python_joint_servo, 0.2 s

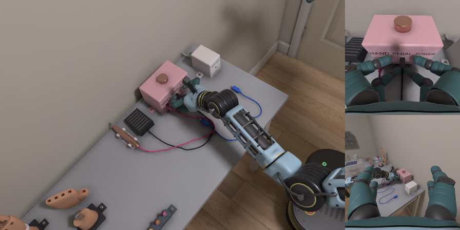R joints 11 29 17 140 -108 67 -99, 465 -179 1174, 74 67 -10, 67 -74 0, 112, tips 19 -66 131, 19 66 131, -19 66 131, -19 -66 131. L joints 40 12 -33 70 15 -45 108, 719 118 876, 80 -19 -56, -23 -97 0, 36, tips 19 26 111, 19 -26 111, -19 -9 127, -19 9 127. Torso joints 679. Base. Camera 363 552 1726, 35 -36 -86, -87 -46 -16
right.servo_j([0.190, 0.498, 0.296, 2.447, -1.888, 1.170, -1.737])
right.gripper.move(0.112)
right.move_thumb(0.019, -0.066, 0.131)
right.move_index(0.019, 0.066, 0.131)
right.move_middle(-0.019, 0.066, 0.131)
right.move_ring(-0.019, -0.066, 0.131)
left.servo_j([0.699, 0.216, -0.583, 1.215, 0.267, -0.783, 1.878])
left.gripper.move(0.036)
left.move_thumb(0.019, 0.026, 0.111)
left.move_index(0.019, -0.026, 0.111)
left.move_middle(-0.019, -0.009, 0.127)
left.move_ring(-0.019, 0.009, 0.127)
torso.move(0.679)
base.move(0.000, 0.000, 0.000)

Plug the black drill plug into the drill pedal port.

right.servo_j([0.189, 0.498, 0.297, 2.448, -1.887, 1.171, -1.737])
left.servo_j([0.674, 0.227, -0.577, 1.257, 0.252, -0.784, 1.889])
left.move_index(0.019, -0.026, 0.110)
left.move_middle(-0.019, 0.013, 0.115)
left.move_ring(-0.019, -0.013, 0.115)
base.move(0.000, 0.000, -0.001)
